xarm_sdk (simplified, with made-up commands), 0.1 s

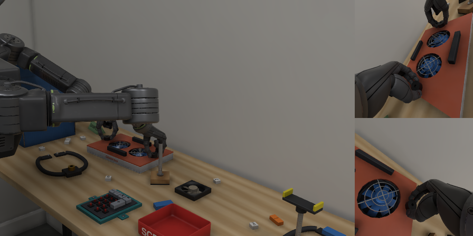R 594 -25 42, -1 0 -100, 100 -5 -1, 19, tips 10 22 104, 20 53 105, 6 54 105, -8 34 49, -18 34 44. L 539 205 43, -1 1 -100, -93 37 1, 18, tips 12 -24 104, 20 -55 105, 5 -55 106, -8 -34 49, -18 -33 44. Base. Camera -201 -1167 629, 59 75 -31, 79 -61 3
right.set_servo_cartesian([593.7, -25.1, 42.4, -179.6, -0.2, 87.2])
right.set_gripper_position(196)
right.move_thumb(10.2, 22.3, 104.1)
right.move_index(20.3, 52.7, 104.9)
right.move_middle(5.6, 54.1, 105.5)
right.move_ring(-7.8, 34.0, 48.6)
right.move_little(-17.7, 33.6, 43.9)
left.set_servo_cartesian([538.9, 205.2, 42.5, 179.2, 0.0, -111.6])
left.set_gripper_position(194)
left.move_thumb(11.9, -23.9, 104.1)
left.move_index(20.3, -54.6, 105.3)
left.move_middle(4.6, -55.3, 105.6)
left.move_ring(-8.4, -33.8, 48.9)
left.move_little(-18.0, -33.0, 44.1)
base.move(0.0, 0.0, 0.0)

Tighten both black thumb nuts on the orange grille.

right.set_servo_cartesian([593.4, -23.9, 42.6, -179.6, 0.3, 62.5])
right.set_gripper_position(41)
right.move_thumb(13.5, 37.0, 100.1)
right.move_index(18.9, 46.8, 103.1)
right.move_middle(5.2, 46.2, 102.4)
right.move_ring(-7.8, 34.0, 48.5)
right.move_little(-17.4, 33.5, 43.8)
left.set_servo_cartesian([539.8, 205.9, 42.7, 179.6, 0.1, -135.0])
left.set_gripper_position(41)
left.move_thumb(13.6, -38.6, 99.5)
left.move_index(19.0, -46.3, 102.9)
left.move_middle(4.7, -46.8, 102.6)
left.move_ring(-8.4, -34.3, 48.1)
left.move_little(-18.0, -34.0, 43.4)
base.move(0.0, 0.2, 0.0)
